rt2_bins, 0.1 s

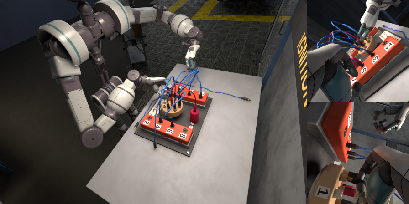R 462 30 150, 84 -44 -31, 50 86 11, 0, tips 20 45 132, 27 73 136, 9 56 78. L 522 299 161, 32 -25 -91, 2 97 -26, 6, tips 24 -39 133, 26 -77 135, 9 -54 93. Base. Camera 799 -596 807, -43 57 -70, 87 48 -14

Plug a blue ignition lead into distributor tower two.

0 128 128 126 128 128 128 254 128 128 128 128 128 128 128 128 128 128 128 128 128 128 128 242 128 128 128 128 128 128 128 128 128 128 128 128
